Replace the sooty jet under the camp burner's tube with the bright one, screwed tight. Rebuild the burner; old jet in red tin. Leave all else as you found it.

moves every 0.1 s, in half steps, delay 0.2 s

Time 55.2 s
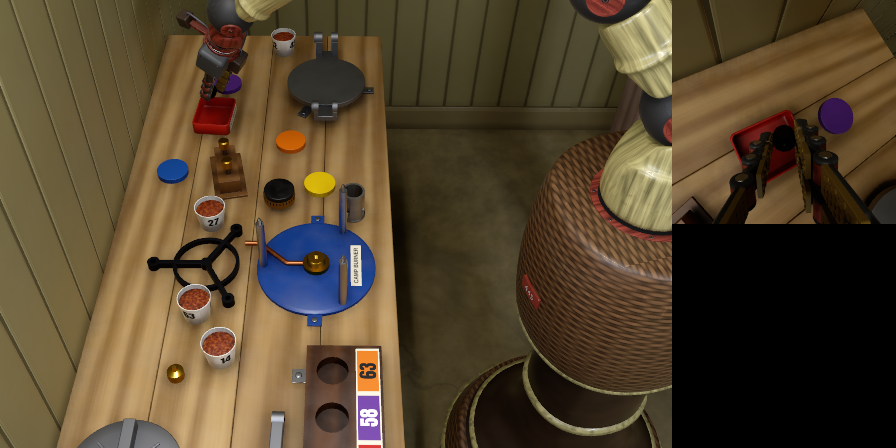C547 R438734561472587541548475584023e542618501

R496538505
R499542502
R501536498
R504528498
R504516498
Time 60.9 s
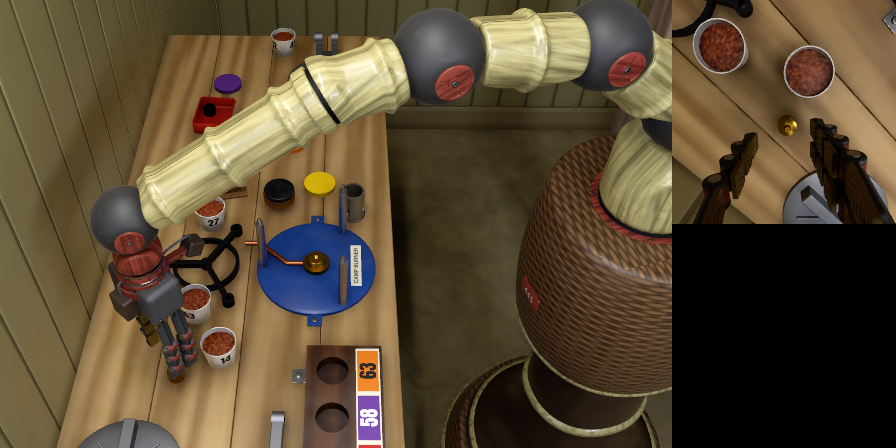C547 R438739409500600501573500432056e532630439

hold
hold
hold
hold
R500496506
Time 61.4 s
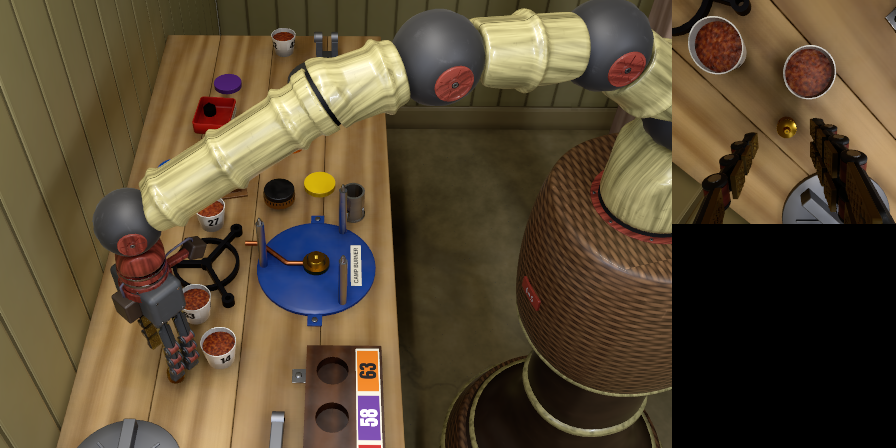C547 R438739409500600500573500432056e532630439

hold
R500496506
R502498504
hold
hold
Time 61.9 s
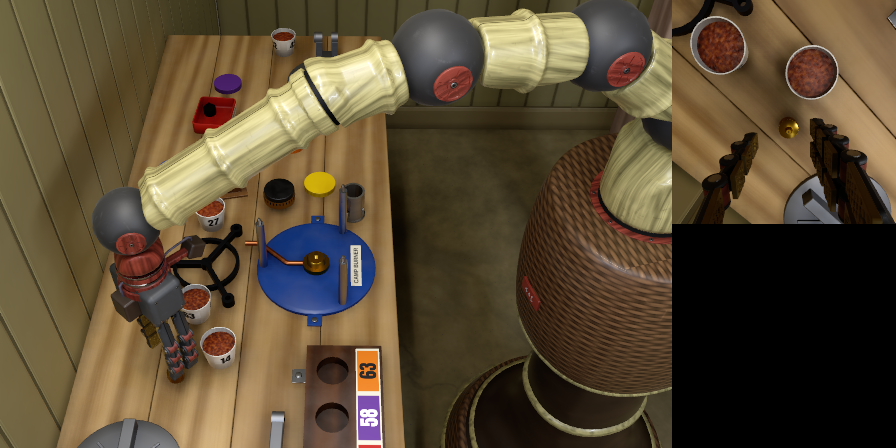C547 R438739410500600500573500432056e532630439

R507512498
R511528493500500500482
R510540495
R503538500
R502532504
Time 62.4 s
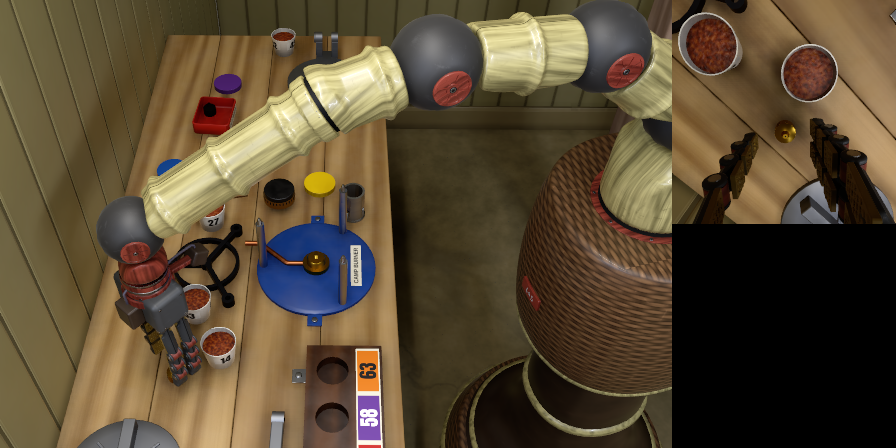C547 R439744409500600500573500432056e532633438

R505526504
R503510503
hold
hold
R503496503499500502476
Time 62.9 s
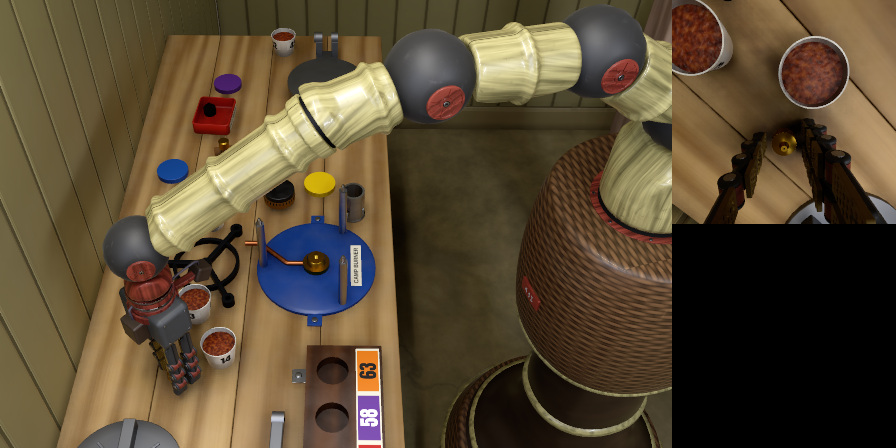C547 R439750409500600500573500432038e531636438

hold
hold
hold
hold
hold
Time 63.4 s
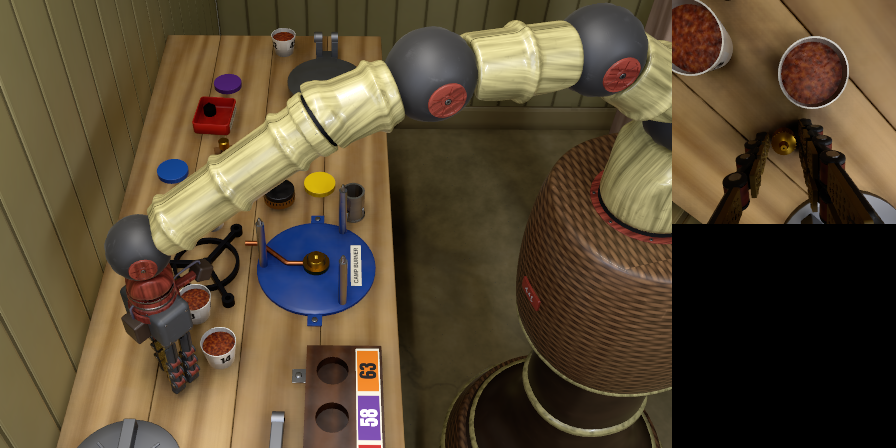C547 R439750409500600500573500432023e531635438

hold
hold
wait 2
R502470504
R503438505500498500500
R506396508500492500500
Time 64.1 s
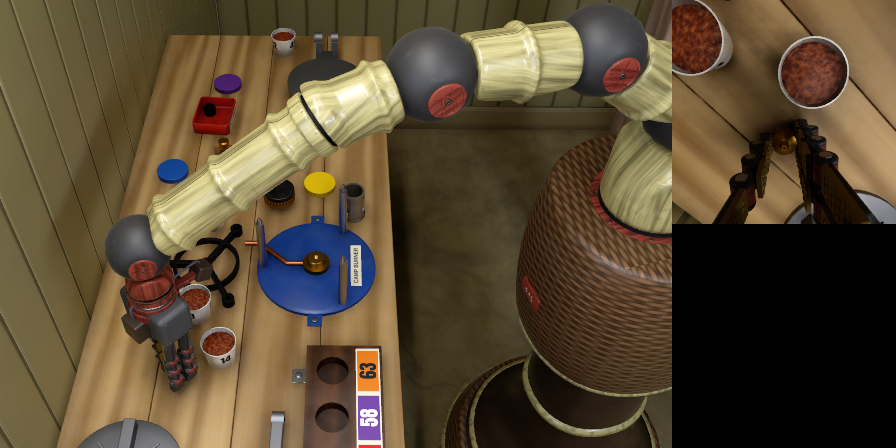C547 R439749409500600500573500432023e531635438

R515378516500484500500
R528374529500470500500
R541390545500456497500
R551420557500444497500
R558450562500434497500
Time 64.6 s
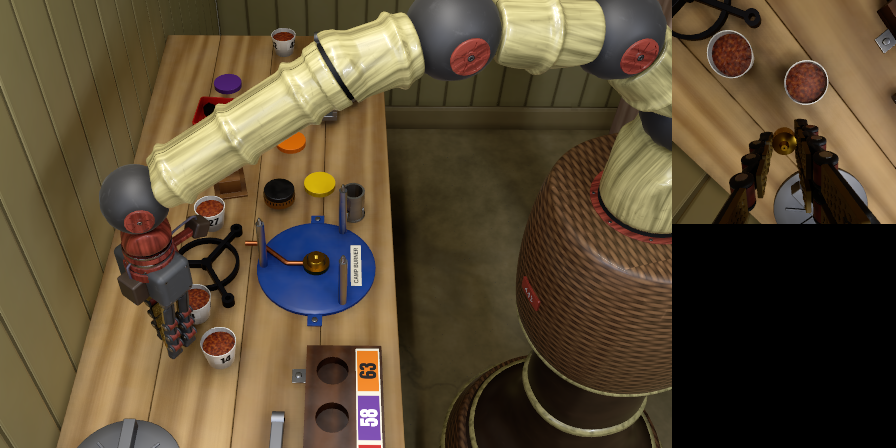C547 R443725413499600500583501444023e540615442

R562476566500428497500
R562490566498428499500
R564496567500428500500
R562496569500428500500
R564496567501426498500
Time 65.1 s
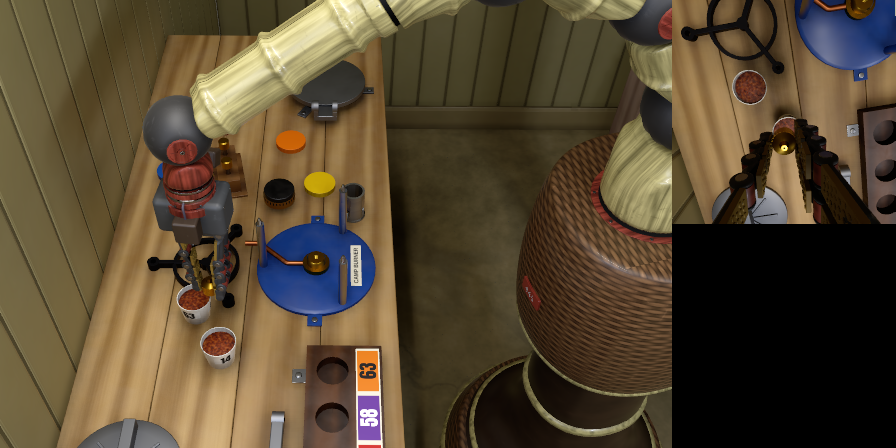C547 R457716428499600499600500499023e552600451

R562498569500428497500
R562502566498428499500
R562506566500428500500
R562512566500426500500
R564518567500426500500
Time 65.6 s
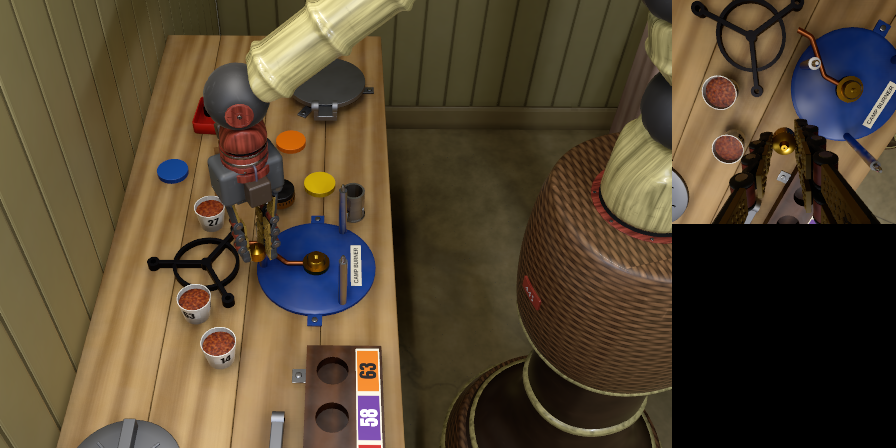C547 R473717444500600499581501558023e563591459

R561528565498430499500
R557540559500436500500
R546558547501448498500
R534570534501460498500
R519568518500478500500
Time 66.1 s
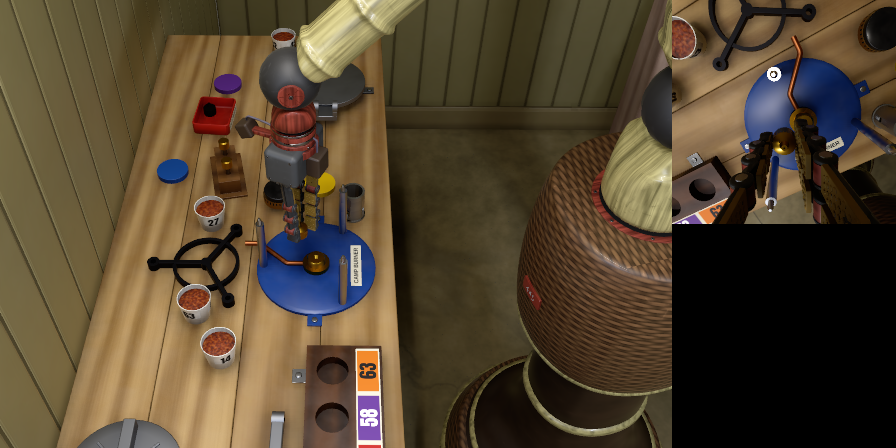C547 R488725460500600499534501594023e569589465

R508554506
R504528501502498501500
hold
hold
hold
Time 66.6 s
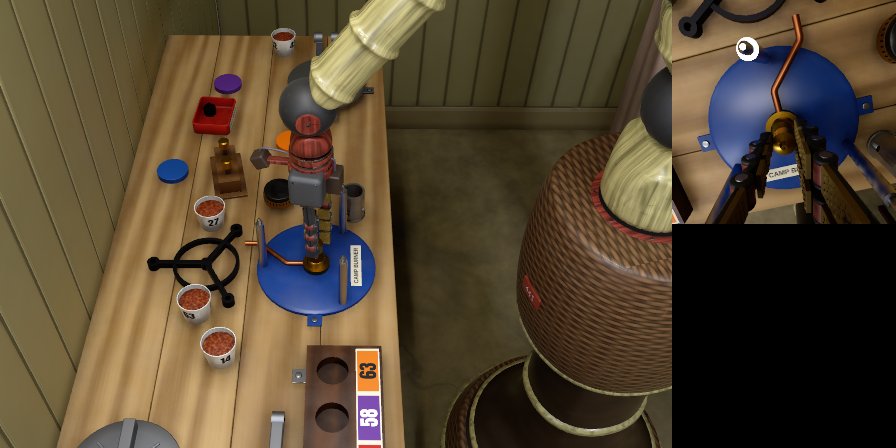C547 R491739463500600500521500598023e564593466

hold
hold
hold
R501496498
hold
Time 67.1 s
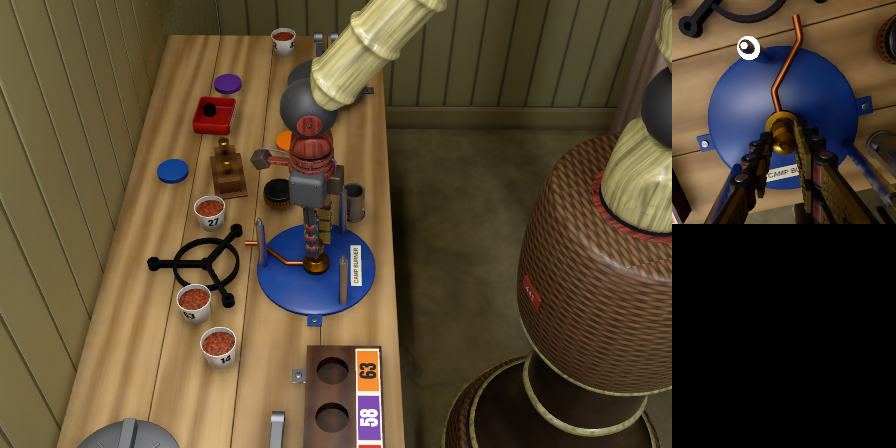C547 R491738463500600500521500598023e564593466

hold
hold
R503502500
R504506501
R504508501
R503508500
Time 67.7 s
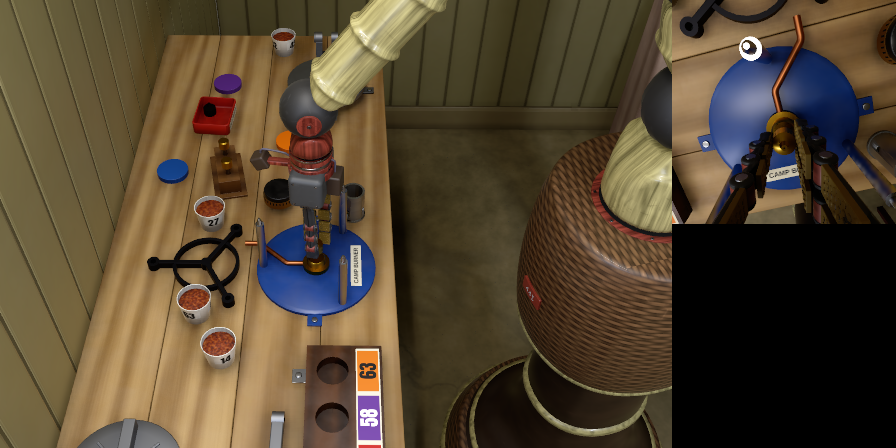C547 R491739463500600500521500598023e564594466

R503508500
R503506500
R502502501
hold
hold
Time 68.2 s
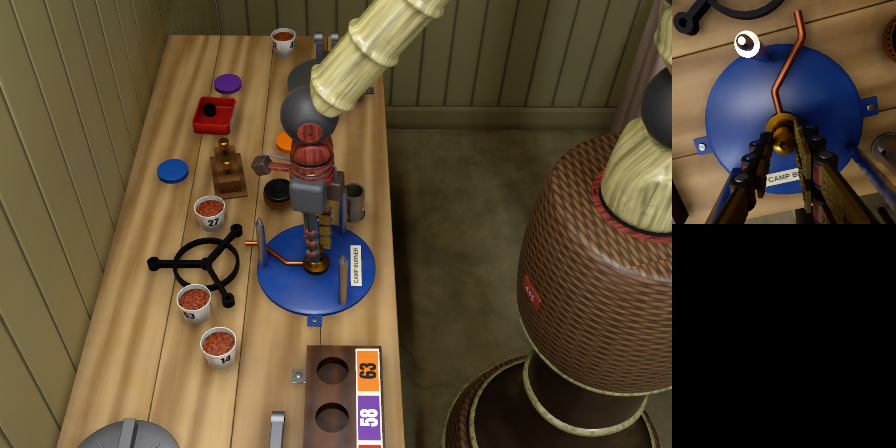C547 R491741463500600500521500598023e563595466

R503496500
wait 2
R503500500
R503502500500508500500
R503502500500546500500
R503500500500588500500
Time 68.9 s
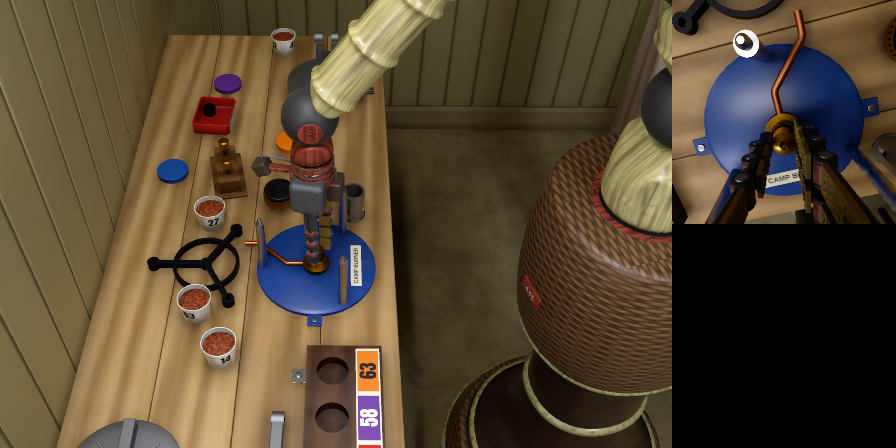C547 R491742463500600500522500597023e563595466

R503500500500614500500
R503500500501620498500
R503500500501620498500
R503500500503620500500
R503500500503620500500
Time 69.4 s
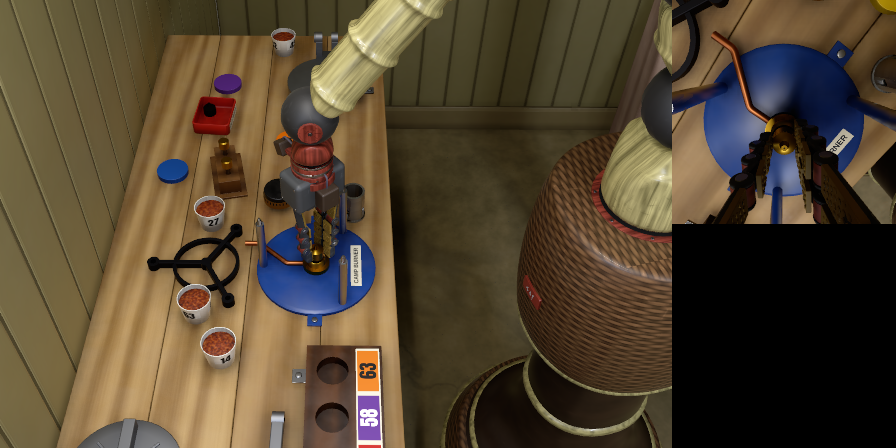C547 R491742463500600500590500544023e562595466

R503500500501622498500
R503500500500622500500
R503500500500620500500
R503500500501620498500
R503500500501620498500
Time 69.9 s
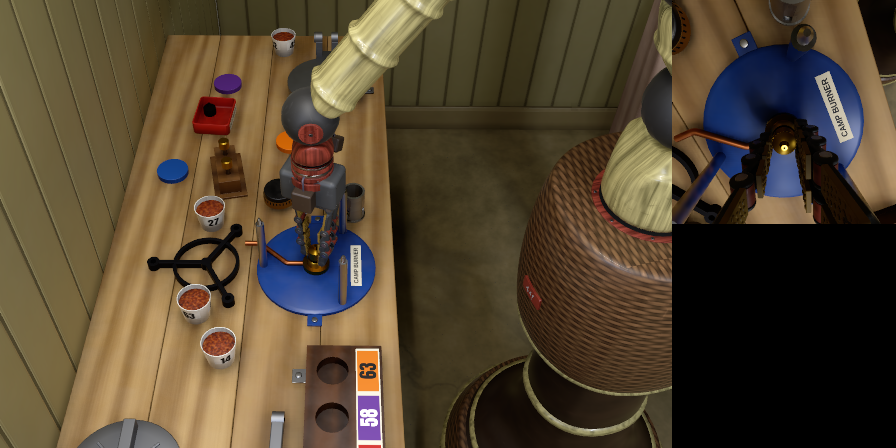C547 R491742463500600500577500436023e562595466

R503500500501620498500
R503500500502620501500
R503500500502622501500
R501500498503622500500
R501500498501620498500
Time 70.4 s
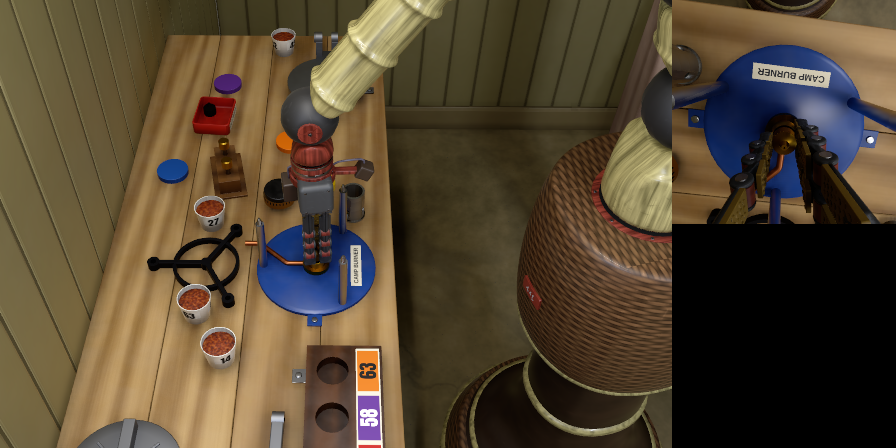C547 R491742463500600500495500400023e562595466

R501500498501620498500
R503500500502620501500
R503500500502620501500
R501500498503620500500
R501500498501622498500
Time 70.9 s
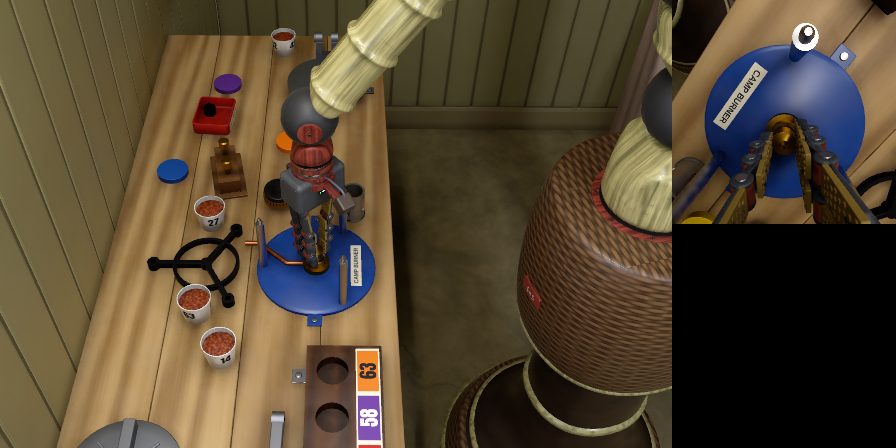C547 R491742463500600500412500453023e562595466

R503500500503622500500
R503500500502620501500
R503500500502620501500
R503500500502620501500
R503500500503620500500
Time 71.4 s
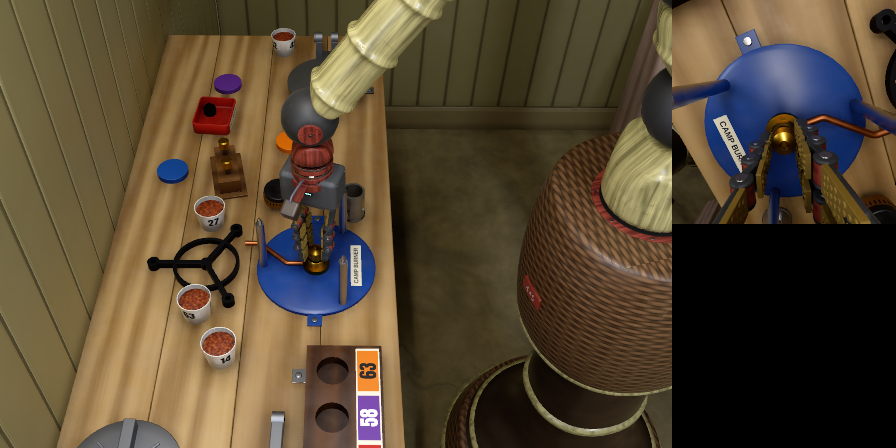C547 R491742463500600500415500553023e562595466

R503500500501614498500
R503500500500576500500
hold
hold
hold
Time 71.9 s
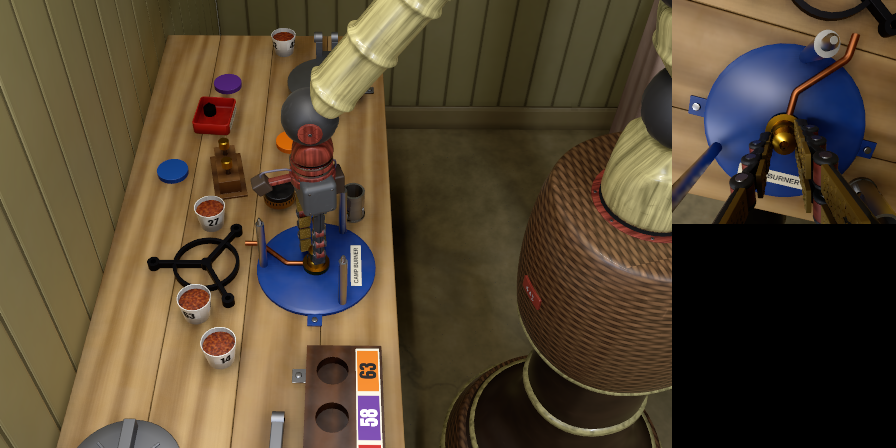C547 R491742463500600500473500596023e562595466

R503500500500500500510
R503500500500500500509
hold
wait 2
R502496501
R502496501500476500500
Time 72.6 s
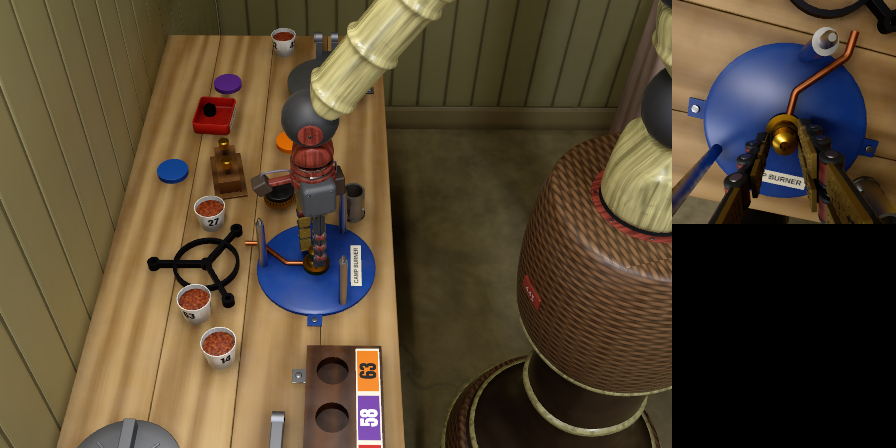C547 R491743463500600500473500596032e562595466

R502496501500432500500
R502496501500396500500
R503496500499382502500
R503496500497380500500
R503496500497380500500
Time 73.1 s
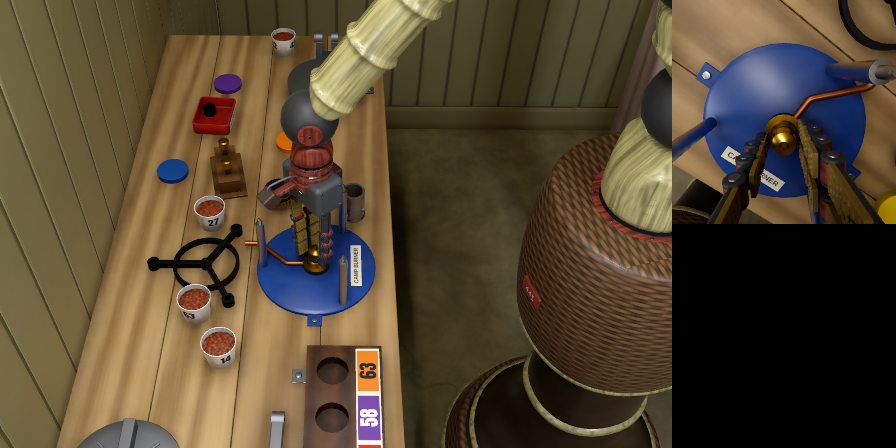C547 R491743463500600500417500556032e562595466

R502496501498382499500
R502498501500382500500
R500498500499380502500
R502496501497380500500
R502496501497380500500
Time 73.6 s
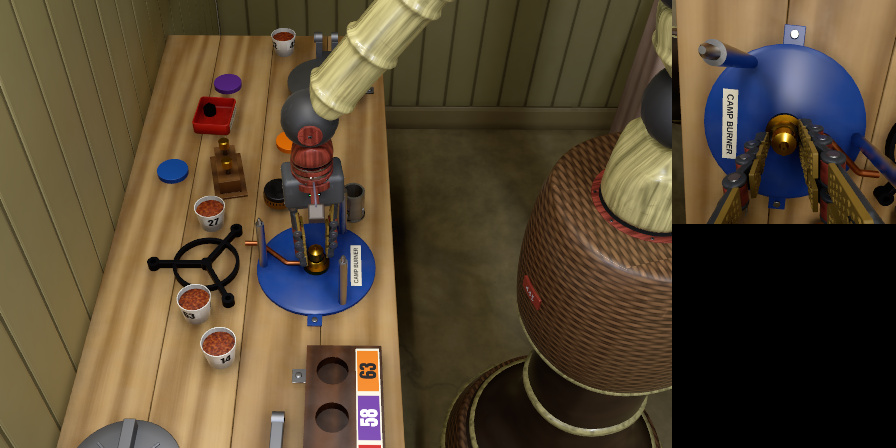C547 R491743463500600500406500466032e562595466

R502496501498380499500
R503498500500380500500
R503496500499382502500
R503496500497382500500
R502496501497380500500
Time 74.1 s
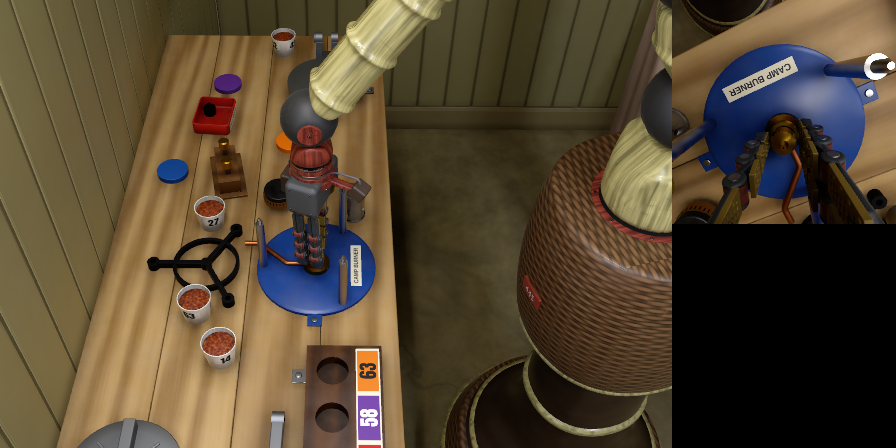C547 R491743463500600500481500402032e562595466

R502496501500380500500
R502498501499380502500
R503496500499380502500
R502496501497380500500
R502496501500382500500
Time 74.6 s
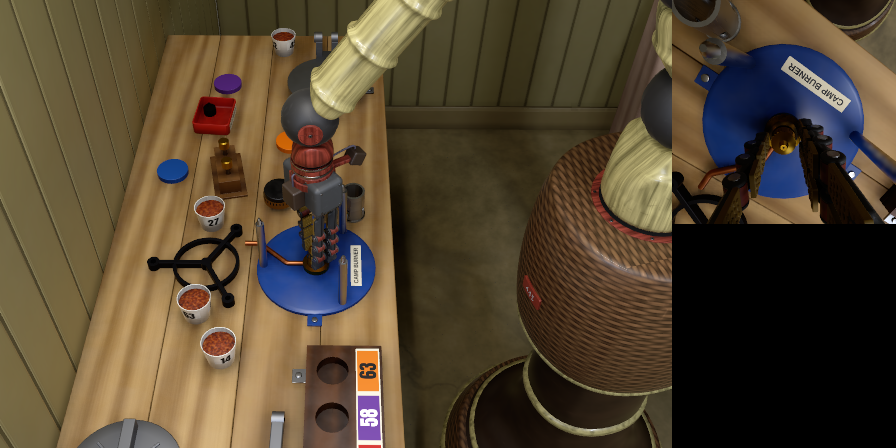C547 R491742463500600500575500434032e562595466

R502496501500382500500
R503496500499380502500
R503496500497380500500
R503496500497380500500
R502496501500380500500
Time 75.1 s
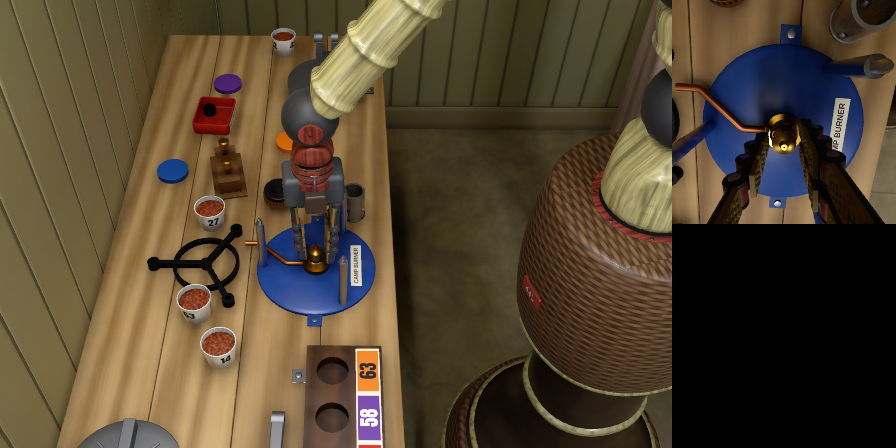C547 R491742463500600500595500531032e562595466

R502496501499380502500
R500498500499382502500
R503498500498406499500
R503496500500450500500
hold
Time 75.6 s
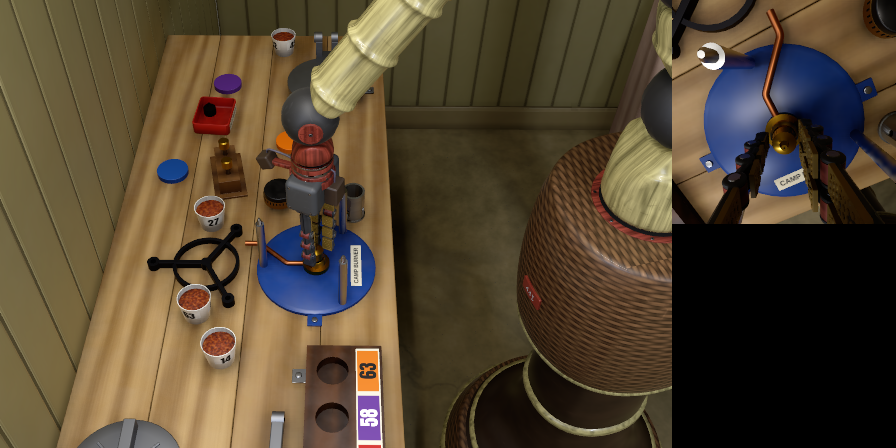C547 R492742463500600500522500598032e562595466

hold
R502498501500500500482
R502498501
hold
hold
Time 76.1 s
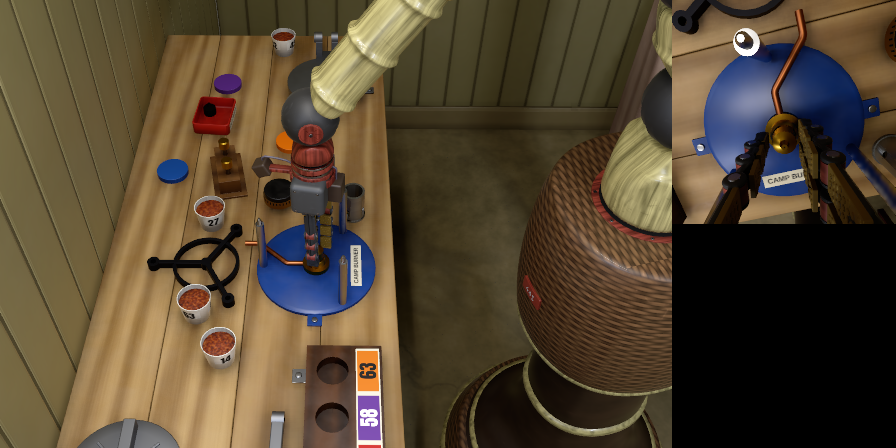C547 R491742463500600500520500598032e562595466

hold
hold
hold
hold
R503496500500526500500
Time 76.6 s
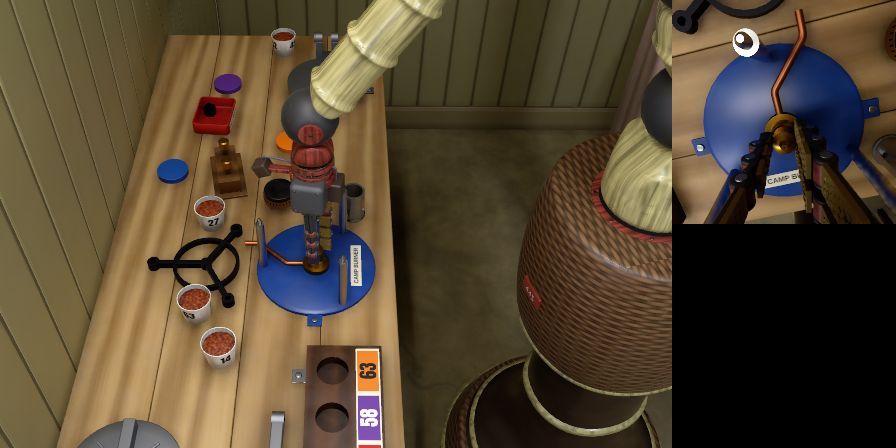C547 R491742463500600500520500598023e562595466

R503496500500570500500
R503496500500604500500
R503496500501616498500
R503496500501620498500
R503496500503620500500
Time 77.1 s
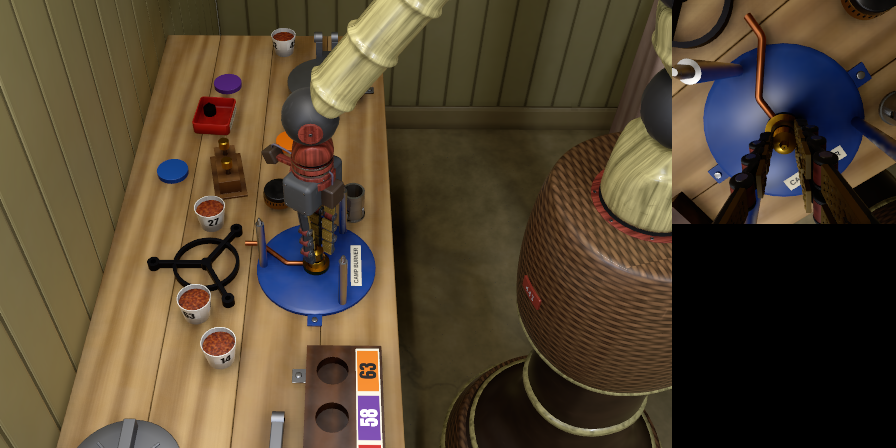C547 R491742463500600500572500569023e562594466

R503496500503620500500
R503496500501620498500
R503496500501620498500
R503496500501620498500
R503496500501620498500
